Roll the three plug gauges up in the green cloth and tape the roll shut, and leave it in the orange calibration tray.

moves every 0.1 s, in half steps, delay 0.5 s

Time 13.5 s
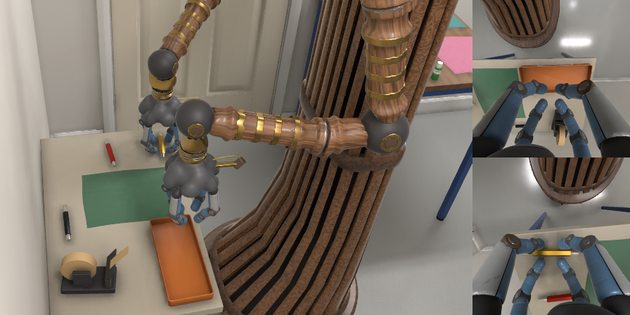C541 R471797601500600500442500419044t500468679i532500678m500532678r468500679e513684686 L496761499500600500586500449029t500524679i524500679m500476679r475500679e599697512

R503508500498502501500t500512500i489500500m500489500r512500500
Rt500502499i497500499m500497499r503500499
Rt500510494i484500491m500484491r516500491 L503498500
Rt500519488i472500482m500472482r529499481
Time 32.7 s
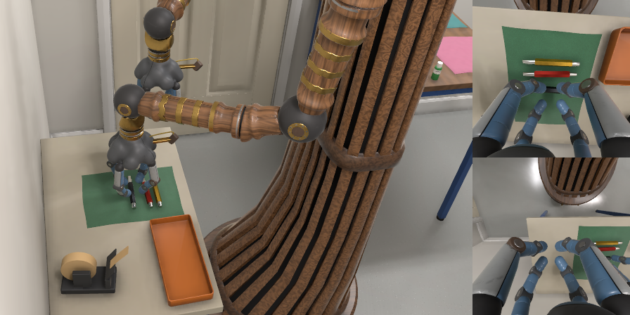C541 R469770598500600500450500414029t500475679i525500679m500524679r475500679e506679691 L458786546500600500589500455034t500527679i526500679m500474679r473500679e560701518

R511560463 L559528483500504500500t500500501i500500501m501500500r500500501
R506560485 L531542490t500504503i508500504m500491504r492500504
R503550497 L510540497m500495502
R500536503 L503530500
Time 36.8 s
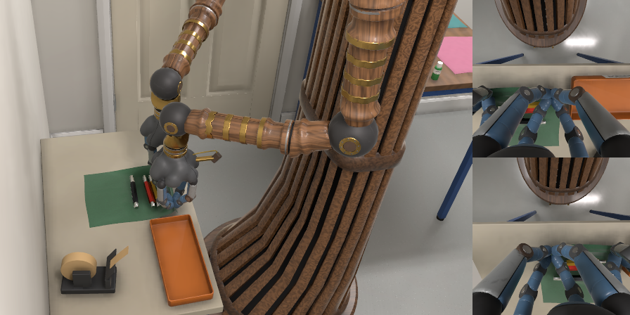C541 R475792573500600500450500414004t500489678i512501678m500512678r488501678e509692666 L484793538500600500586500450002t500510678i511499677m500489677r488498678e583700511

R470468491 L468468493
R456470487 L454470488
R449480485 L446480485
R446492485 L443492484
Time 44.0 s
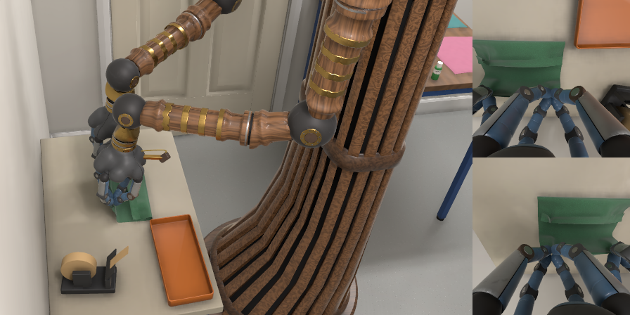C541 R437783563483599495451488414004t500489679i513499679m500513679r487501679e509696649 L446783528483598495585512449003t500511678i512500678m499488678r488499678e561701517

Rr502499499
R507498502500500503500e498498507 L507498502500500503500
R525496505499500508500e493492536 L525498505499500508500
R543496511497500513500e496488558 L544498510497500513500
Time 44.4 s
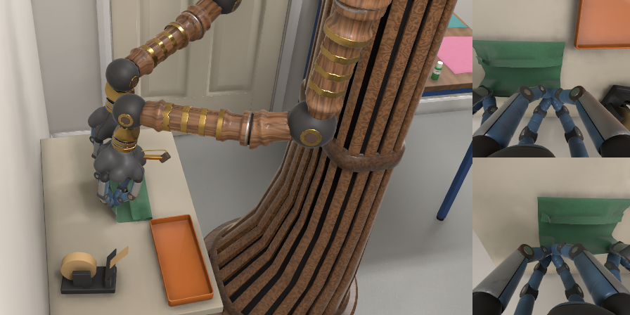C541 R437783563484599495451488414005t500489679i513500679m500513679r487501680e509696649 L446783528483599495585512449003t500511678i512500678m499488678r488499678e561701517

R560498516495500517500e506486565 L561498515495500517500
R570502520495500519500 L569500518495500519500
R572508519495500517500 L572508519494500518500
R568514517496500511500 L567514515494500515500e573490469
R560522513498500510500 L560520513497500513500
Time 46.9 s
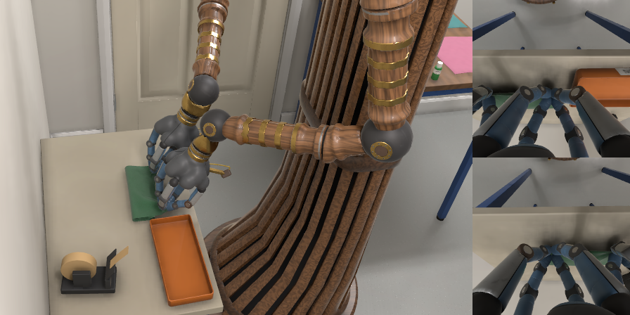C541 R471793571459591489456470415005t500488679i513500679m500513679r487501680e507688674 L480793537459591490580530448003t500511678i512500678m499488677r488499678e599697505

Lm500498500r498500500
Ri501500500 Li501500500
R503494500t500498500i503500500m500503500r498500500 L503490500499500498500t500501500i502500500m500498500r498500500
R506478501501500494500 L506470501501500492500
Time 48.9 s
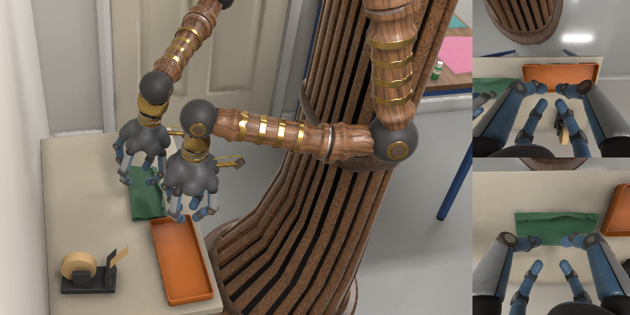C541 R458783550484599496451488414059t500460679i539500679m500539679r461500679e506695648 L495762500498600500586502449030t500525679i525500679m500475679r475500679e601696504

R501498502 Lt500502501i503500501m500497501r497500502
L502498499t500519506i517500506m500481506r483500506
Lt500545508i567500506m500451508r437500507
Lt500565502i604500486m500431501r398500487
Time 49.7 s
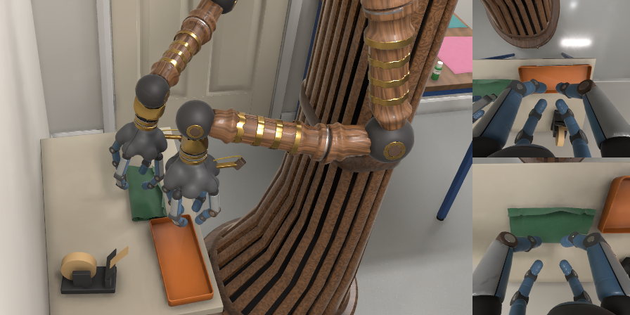C541 R457783549483598496451488414059t500460679i539500679m500539679r461500679e506695648 L496761498500600500586500449054t500537683i536500683m500464683r464500683e600696504

hold
hold
Lm500499500
R501508502 L498498494501496504500t500492500m500505500
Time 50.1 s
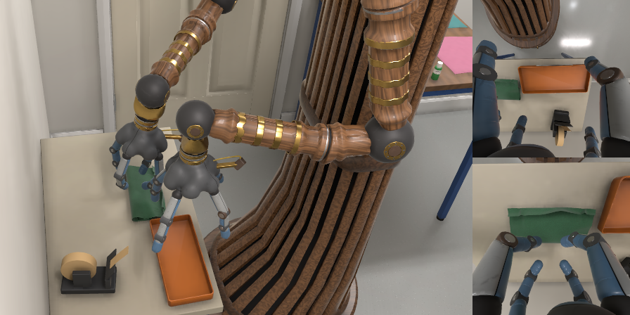C541 R457783549483598496451488414059t500460679i539500679m500539679r461500679e506695648 L496761498500600500586500449193t500606680i641500662m500394680r360500662e600696504

R496530501 L488496476503488513500t500487500m500511500
R490544500 L480496460504482520500t500488500m500512500e519494498
R486540499 L476496452505480525500t500492500m500511500
R481526495 L477494449506478526500t500494500m500511500
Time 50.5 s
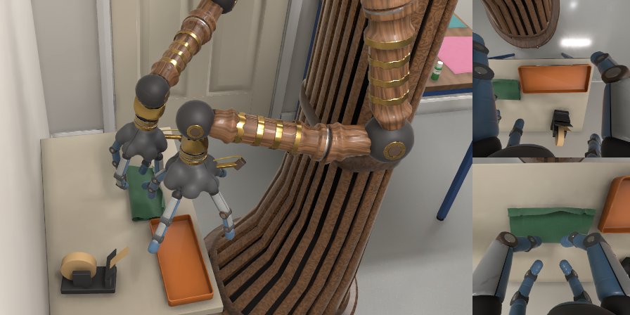C541 R457783549483598496451488414059t500460679i539500679m500539679r461500679e506695648 L496761498500600500586500449195t500610678i645500658m500391679r355500659e600696504

R468510493 L477494447506476526500t500495500m500512500
R457504491i502500501 L474494449504476527500t500495500m500511500
R452504492 L474494449504476527500t500493500m500512500
R458496493i503500501 L474494449504476527500t500492500m500512500
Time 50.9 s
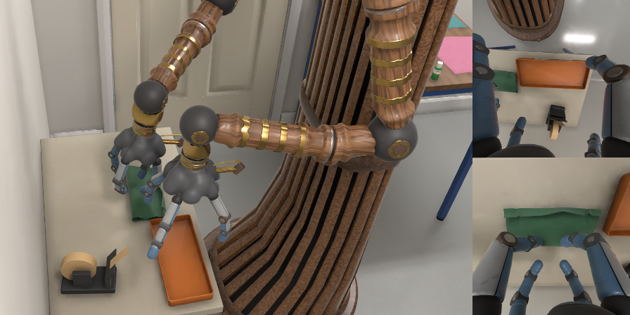C541 R455790549484599496451488414059t500460679i539500679m500539679r461500679e507696644 L492760492490599502590510458174t500596679i645500659m500403679r356500659e604695504

R472480494 L474496449504476527500t500492500m500512500
R487472497t500498501 L475494451504476527500t500492500m500512500
R497478500 L477494449506476529500t500492500m500512500
R501492502t500500499i499500500 L478494451504478527500t500492500m500512500
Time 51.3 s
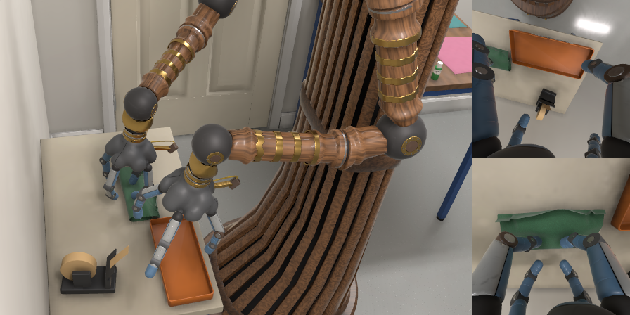C541 R448792547484599496451489414058t500461678i539500678m500539679r461500679e502694639 L486759481470595503592529475153t500589679i645500659m500417679r356500659e607694507

Rt500500499 L479494455505480525500t500492500m500512500
L483496467502484519500t500490500m500512500
L492498484500492510500t500488500m500512500
Rt500500501 Lt500488500m500512500
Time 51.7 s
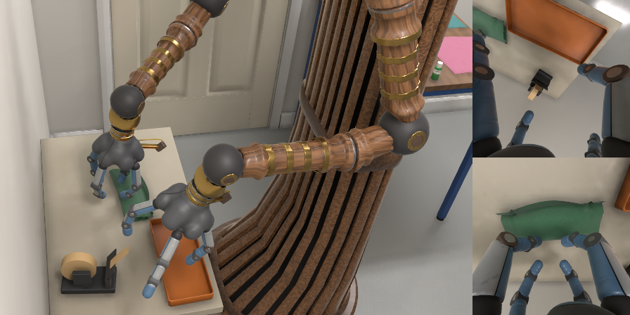C541 R442788545484599496451488414059t500460679i540500679m500539679r461500679e500694639 L479758469452588500588547493127t500578679i645500659m500432679r356500659e609694510

Lt500488500m500513500
Lt500488500m500513500
Lt500488500m500513500
L501498502t500488500m500513500
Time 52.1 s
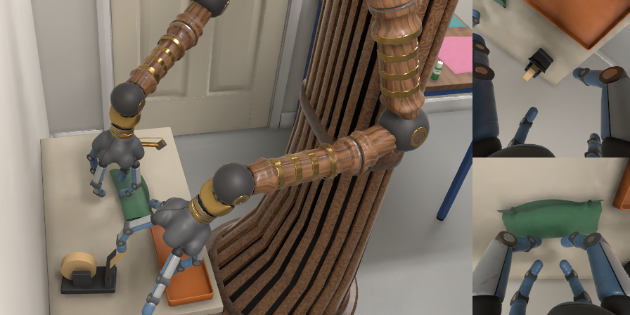C541 R442788545483598496451488414060t500460678i540500679m500539679r461500679e500694639 L474757460440580495580560506101t500567679i645500659m500446679r356500659e609694512

R501498504 L501498504t500488500m500506500
L499498506t500488500m500506499
Lt500488500
Lt500499500m500504499
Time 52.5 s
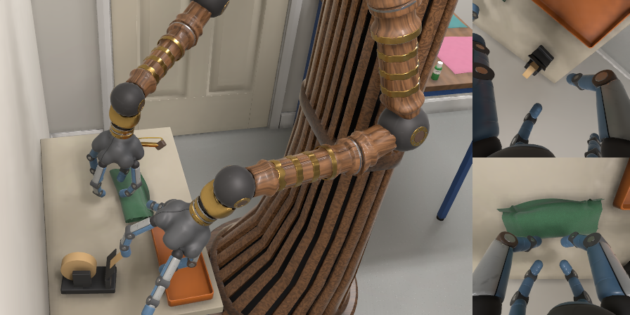C541 R442788545483598496451488414060t500460679i539500679m500539679r461500679e500694639 L474757460439579495579561506069t500551679i645500659m500462679r356500659e609694512

Lt500498498i499500500m500508497r501500500
Lt500496500i501500499m500501500r498500498
R521500506500496500500 Lt500496499m500501499r498500498
R543502511500488500500 Lt500495498i501500499m500504498r498500499
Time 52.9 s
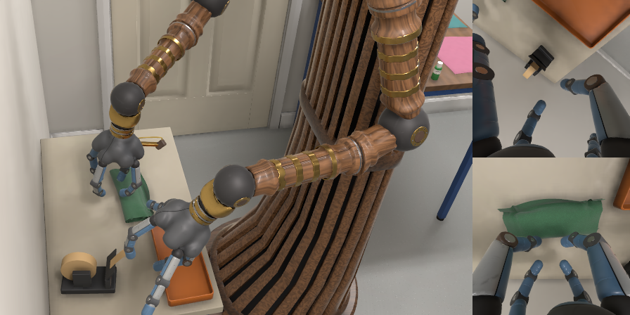C541 R442788546483598496451488414060t500460679i539500679m500539679r461500679e500694639 L474757460439579495579561506044t500535679i645500659m500471679r356500659e609694512

R539514510500488500500 Lt500498500i503500497m500497501r496500496
R517526505500494500500 Lt500500501m500500501r497500497
R489522496500496500500 Lt500498500i501500499m500504499r502500502
R468510490500498500500 Lt500501501i504500496m500498501r499500499
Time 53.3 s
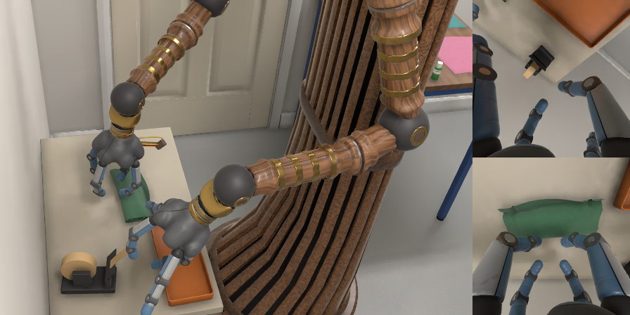C541 R443788546483598496451488414060t500460679i539500679m500539679r460500679e501694640 L474757460439579495579561506034t500530678i642500661m500476678r358500661e609694512

R456502487 Lt500499501
R456500487i503499502 Lt500500501i505500496
R467486491 Lr495500496
R483468495 Li505500496r497500497
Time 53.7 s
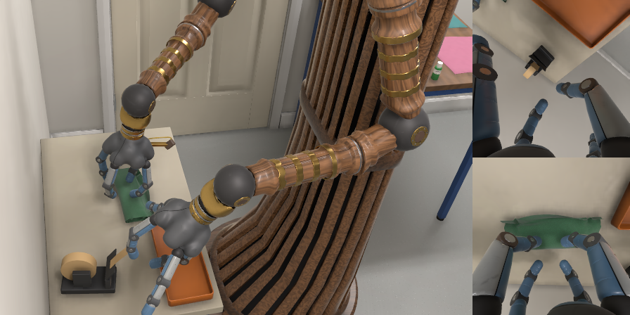C541 R449792547484598494457488411060t500460679i539500678m500539679r460500679e503695641 L474757461439579495579561506032t500528678i642500661m500476678r355500658e609694512

R494472499 Li502500498r497500497
hold
Li501500499
Li503500497
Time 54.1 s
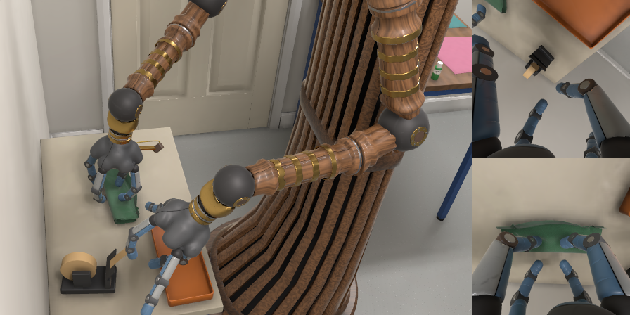C541 R440792544484599494458488410059t500460679i538500678m500539679r460500679e496692637 L474757460439579495579561506033t500527679i643500660m500474679r358500661e609694512

hold
hold
hold
hold
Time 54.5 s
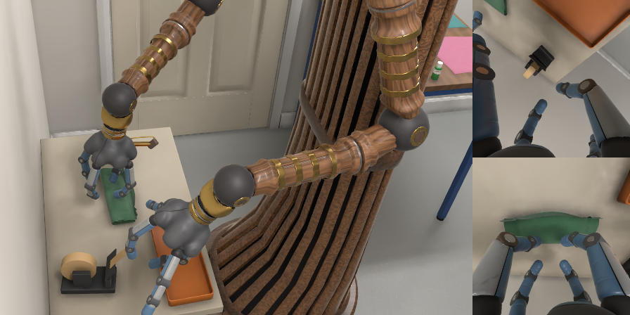C541 R438788543484599494458488410059t500460679i540500679m500539679r460500679e495692637 L474757461439579495579561506033t500527679i644500659m500474679r355500658e609694512

R501498502
hold
hold
R512510505
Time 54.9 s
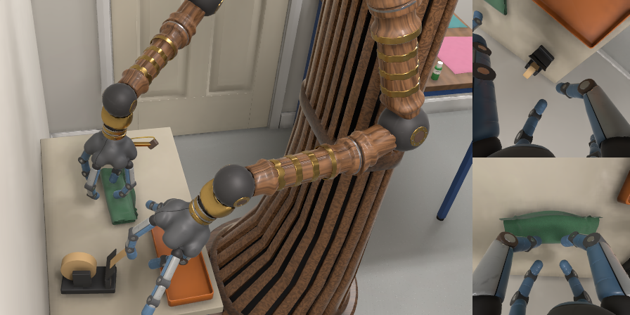C541 R438788543484598494457488410059t500460679i540500679m500539679r460500679e495692637 L474757460439579495579561506033t500527679i644500660m500474679r354500658e609694512

R520520509
R504520502
R482510494e471488487
R478490492
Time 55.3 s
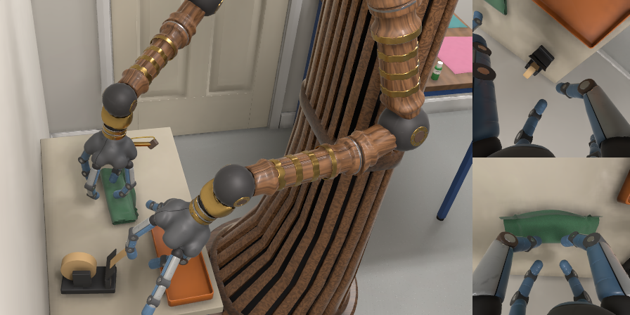C541 R438788543484598494457488410059t500460679i540500679m500539679r460500679e495692637 L474757460439579495579561506033t500527679i644500660m500474679r354500658e609694512

R485474497
R494476499
hold
hold
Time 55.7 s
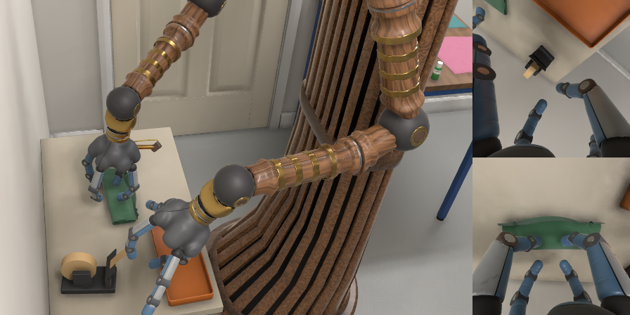C541 R440791544483598494457488410059t500460679i540500679m500539679r460500679e497693637 L474757461439579495579561506033t500527679i644500660m500474679r354500658e609694512

hold
hold
hold
hold
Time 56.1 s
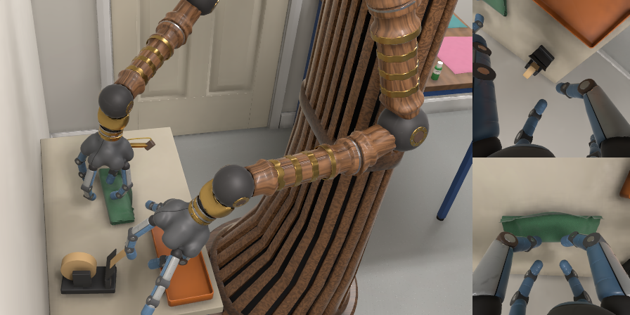C541 R436788542484599494458488410059t500460679i540500679m500539679r460500679e493691637 L474757460439579495579561506033t500527679i644500660m500474679r354500658e609694512

hold
hold
R524504511
R542510517
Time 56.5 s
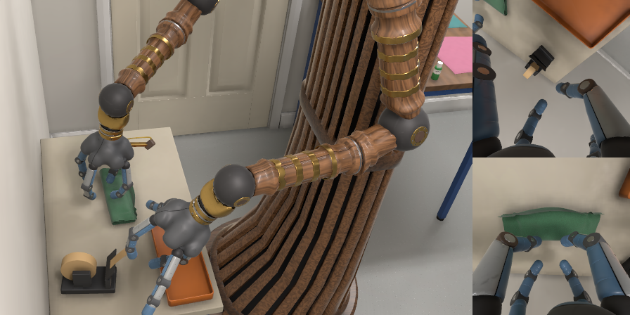C541 R436788543484598494458488410059t500460679i540500679m500539679r460500679e493691636 L474757460439579495579561506033t500527679i644500660m500474679r354500658e609694512

R528518508
R497522500
R472516492
R459506487
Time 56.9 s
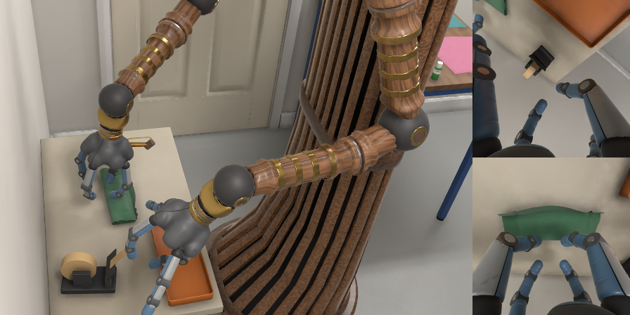C541 R436788543484598494457488410059t500460679i540500679m500539679r460500679e493691636 L474757460439579495579561506033t500527679i644500660m500474679r354500658e609694512

R453502487i501500500
R457498486
R468482490e466484489
R483468495e480490504
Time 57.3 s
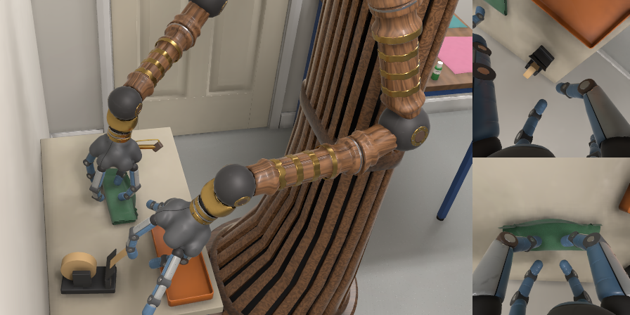C541 R440792544484598494458488410060t500460679i539500679m500539679r460500679e495692636 L474757461439579495579561506033t500527679i644500660m500474679r354500658e609694512

R496474501
hold
hold
hold
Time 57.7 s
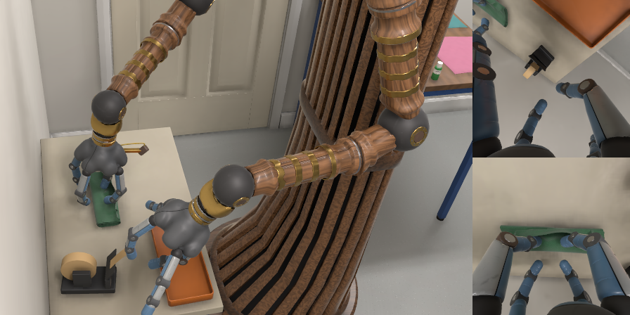C541 R430792540484599495457488410060t500460679i539500678m500539679r460500679e487688632 L474757460439579495579561506033t500527679i644500660m500474679r354500658e609694512

hold
hold
hold
hold
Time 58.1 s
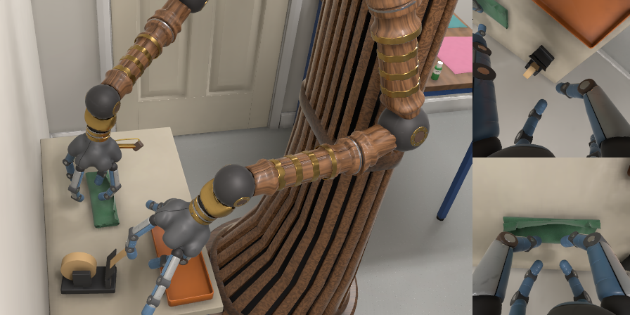C541 R429788540484598494457488410060t500460679i540500678m500539679r460500679e486688633 L474757461439579495579561506033t500527679i644500660m500474679r354500658e609694512

hold
R501498502
hold
R509498505
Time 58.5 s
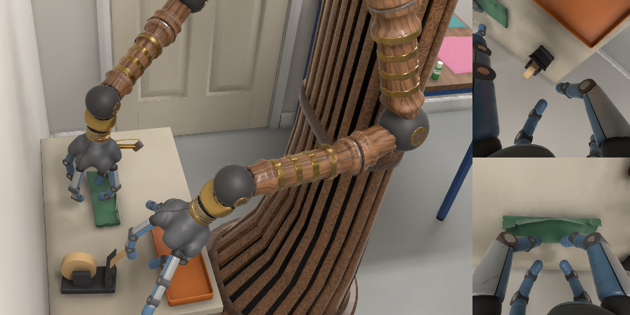C541 R429788540484598494458488410060t500460679i540500678m500539679r460500679e486688633 L474757460439579495579561506033t500527679i644500660m500474679r354500658e609694512

R530498512500502500500
R551496518500504500500
R560498523500504500500
R552504519500504500500
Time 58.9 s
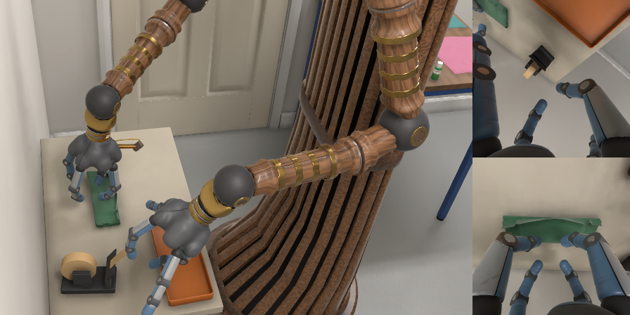C541 R429788540484598494458488410060t500460679i540500678m500539679r460500679e486688633 L474757460439579495579561506033t500527679i644500660m500474679r354500658e609694512

R522514508
R494522499
R479516494
R478506495
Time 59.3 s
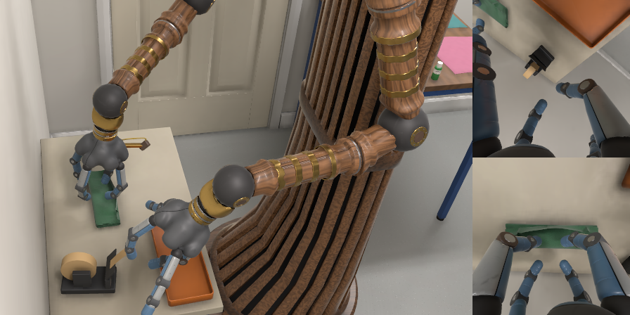C541 R436787543484599494456488411060t500460679i540500678m500539679r460500679e496692637 L474757460439579495579561506033t500527679i644500660m500474679r354500658e609694512

R481500495
R482498497
R482498497e474488490
R483498495e474486490
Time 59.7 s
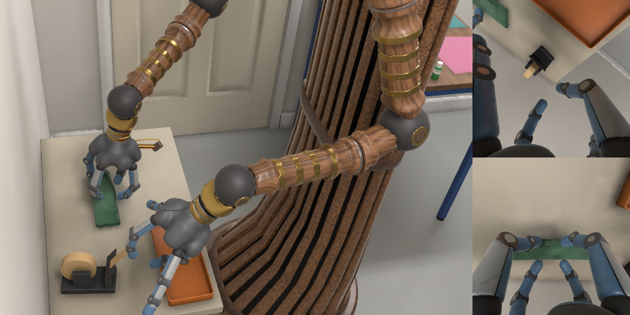C541 R439791544484598495455488412060t500460679i540500678m500539679r460500679e496693636 L474757460439579495579561506033t500527679i644500660m500474679r354500658e609694512

R481498495
R483500495
hold
hold
